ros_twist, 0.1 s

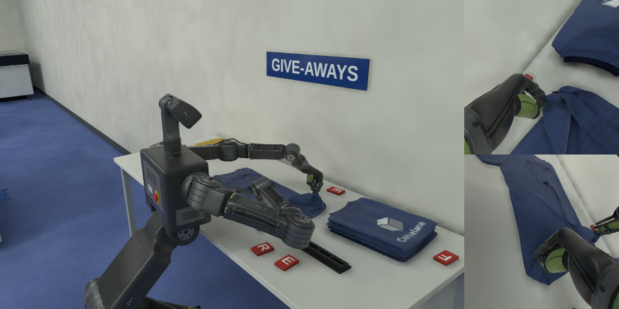R 351 -82 30, -3 -4 -100, 63 77 -5, 0, tips 13 47 121, 24 50 126, 2 51 126, -12 50 122, -28 53 109. L 668 -36 67, 0 -1 -100, -97 25 0, 0, tips 15 -49 120, 21 -57 126, 5 -58 125, -13 -51 122, -28 -53 110. Base. Camera -405 -1262 828, 44 83 -34, 88 -48 -3

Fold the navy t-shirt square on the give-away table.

right_twist: {linear: {x: 0.000, y: 0.000, z: 0.000}, angular: {x: 0.00, y: 0.00, z: 0.00}}
right_gripper: {position: 0.000}
right_thumb: {thumb_x: 0.000, thumb_y: 0.000, thumb_z: 0.000}
right_index: {index_x: 0.000, index_y: 0.000, index_z: 0.000}
right_middle: {middle_x: 0.000, middle_y: 0.000, middle_z: 0.000}
right_ring: {ring_x: 0.000, ring_y: 0.000, ring_z: 0.000}
right_little: {little_x: 0.000, little_y: 0.000, little_z: 0.000}
left_twist: {linear: {x: -0.068, y: -0.074, z: -0.009}, angular: {x: 0.00, y: 0.00, z: 0.00}}
left_gripper: {position: 0.000}
left_thumb: {thumb_x: 0.000, thumb_y: 0.000, thumb_z: 0.000}
left_index: {index_x: 0.000, index_y: 0.000, index_z: 0.000}
left_middle: {middle_x: 0.000, middle_y: 0.000, middle_z: 0.000}
left_ring: {ring_x: 0.000, ring_y: 0.000, ring_z: 0.000}
left_little: {little_x: 0.000, little_y: 0.000, little_z: 0.000}
cmd_vel: {linear: {x: 0.000, y: 0.000}, angular: {z: 0.00}}
